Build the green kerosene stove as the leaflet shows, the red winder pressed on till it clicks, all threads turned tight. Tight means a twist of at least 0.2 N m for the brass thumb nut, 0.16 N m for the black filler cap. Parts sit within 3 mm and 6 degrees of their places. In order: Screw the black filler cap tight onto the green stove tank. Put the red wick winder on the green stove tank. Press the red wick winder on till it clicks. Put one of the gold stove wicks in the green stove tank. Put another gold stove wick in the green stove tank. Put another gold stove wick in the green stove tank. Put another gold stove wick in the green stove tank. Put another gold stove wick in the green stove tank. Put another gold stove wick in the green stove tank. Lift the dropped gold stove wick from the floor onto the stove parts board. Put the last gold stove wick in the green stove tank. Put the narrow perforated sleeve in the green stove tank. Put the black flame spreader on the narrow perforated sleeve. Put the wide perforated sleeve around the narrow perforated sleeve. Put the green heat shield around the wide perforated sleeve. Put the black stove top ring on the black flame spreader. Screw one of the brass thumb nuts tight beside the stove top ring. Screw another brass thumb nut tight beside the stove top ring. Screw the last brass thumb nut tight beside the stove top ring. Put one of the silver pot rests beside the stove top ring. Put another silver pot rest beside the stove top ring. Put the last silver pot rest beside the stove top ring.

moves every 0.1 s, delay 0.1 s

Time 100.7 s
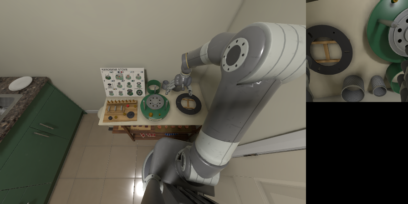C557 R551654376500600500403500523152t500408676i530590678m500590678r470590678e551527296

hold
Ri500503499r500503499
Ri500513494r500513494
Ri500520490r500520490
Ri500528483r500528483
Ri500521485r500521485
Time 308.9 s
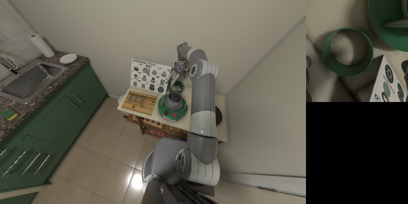C557 R563677432506599488420498440152t500408676i530624657m500591678r470624657e559579343

R504548514
R502537507501500499500
R500521502
hold
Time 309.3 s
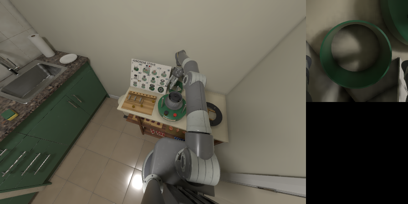C557 R564696437508599488419499441152t500408676i530624657m500591678r470624657e556602350

R500501500
hold
hold
R500507500
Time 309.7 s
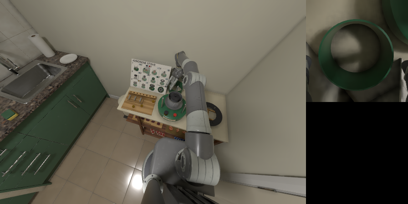C557 R564696437508599488419499441152t500408676i530624657m500591678r470624657e556601350

R501517500
R501523499
R500523500
R500516500
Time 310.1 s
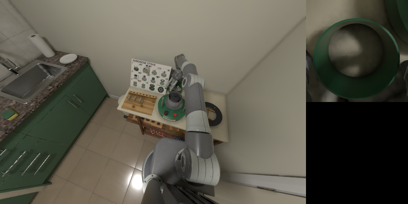C557 R564703437507599488419499441152t500408676i530624657m500591678r470624657e556605350

R500507500
hold
hold
Rm500499500
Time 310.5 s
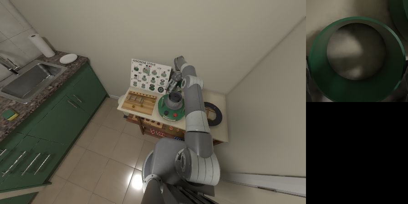C557 R564706437508599488419499441152t500407676i530624657m500591678r470624657e556608351

R500500500500498501500m500495500
R500500500500497501500m500495500
R500500500500499500500t500502501m500500501
R500500500500502499500t500508503i500497503m500492503r500497503
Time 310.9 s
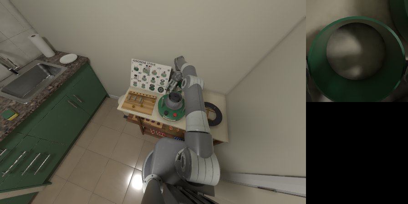C557 R564706437507599488421499439152t500407676i530624657m500588678r470624657e556608351

R500500500500503500500t500515505i500493506m500480506r500493506
Rt500518506i500493506m500472507r500493506
Ri500492506m500475506r500492506
Rt500516505i500492506m500474506r500492506
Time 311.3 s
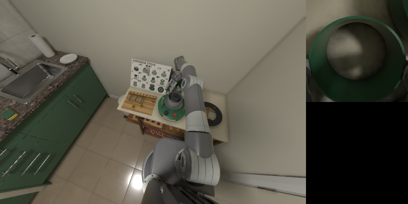C557 R564706437507599489419499441151t500411677i530618663m500586679r470618662e556608351

Ri500492506r500492506
Ri500492505r500492505
Ri500492505r500492505
Ri500493504r500492505
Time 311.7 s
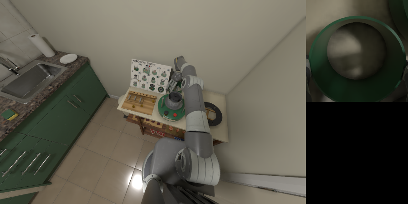C557 R564706437507599489419499441151t500412677i530608670m500586679r470610669e556608351

Ri500492504r500492505
Rr500492504
Ri500494503
Ri500494503m500474506r500496502
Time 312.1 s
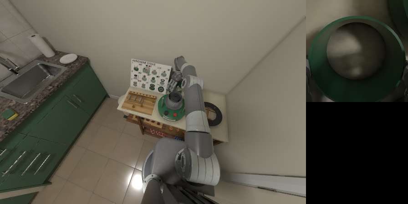C557 R564706437507599489419499441149t500413677i530600674m500585679r470600674e556608351

Rr500495502
R500495499
R500482499
R500465500500500500500
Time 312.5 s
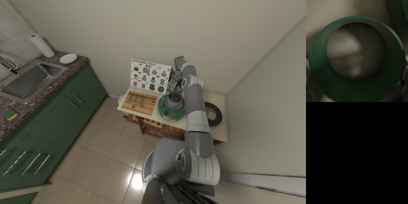C557 R564705436507599488419499441150t500412677i530595676m500585679r470595676e556607350

R500447500
R500437500
R500433500
R500433499
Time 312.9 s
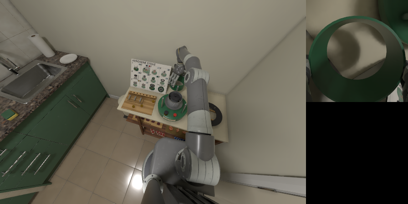C557 R564682437507599489419499441150t500412677i530595677m500585679r470595676e557594348

R500433499
R499436497
R497443491499499500500
R496454485
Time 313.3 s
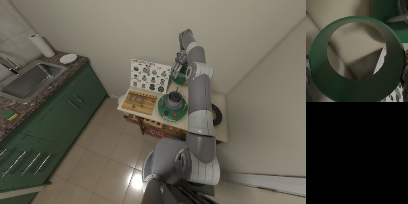C557 R564654436507599489419499441150t500412677i530595677m500585679r470595676e555583345

R494472477499498500500
R493487472500498500500
R492493471500498500500
R490493467499497500500
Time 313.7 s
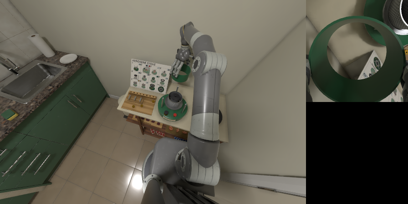C557 R561643426508599489421500438150t500412677i530595677m500585679r470595676e555564337

R488495460499496500500
R488496455500496500500
R486496447500496500500
R484496441499495500500
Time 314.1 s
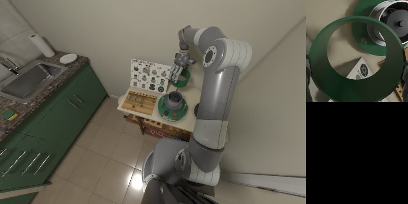C557 R556641408509599490425500434150t500412677i530595677m500585679r470595676e555546322

R483498439498495500500
R484502442498495501500
R488515456499496501500
R492531472499497500500
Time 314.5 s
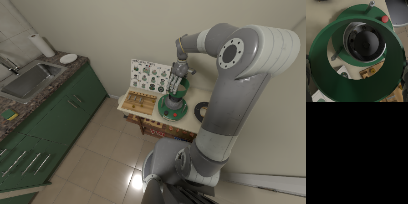C557 R549642383509599491430500428150t500412677i530595677m500585679r470595676e553531303

R496547487
R499558496
R500551499
R500536500
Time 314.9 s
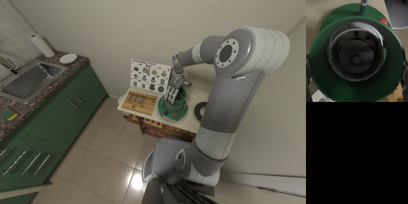C557 R547664377510599489432499427150t500412677i530595677m500585679r470595676e553533306

R500519500
hold
hold
Rt500514504m500473506
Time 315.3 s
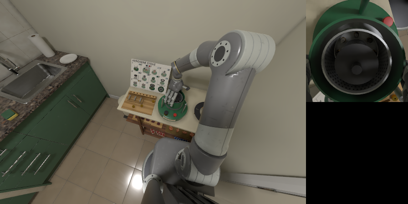C557 R547671377510599490432499427150t500412677i530595677m500585679r470595676e554537311

R500500500
R500503501
R500506501
R500508501
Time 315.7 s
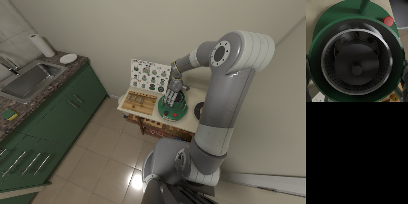C557 R547672377510599490432499427150t500412677i530595677m500585679r470595676e554537312

R500509500501500500500
R500506499
hold
hold
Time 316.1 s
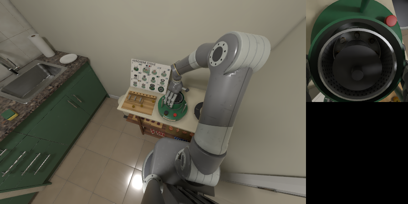C557 R547675377510599491432500427150t500412677i530595677m500585679r470595676e554538313

hold
R500500500m500481505
Rt500512504m500483504
Rt500507503i500498501m500489504r500498501
Rt500500501i500497501m500497502r500497502
Rt500496499i500496501m500504499r500496501
Rm500504499r500497501
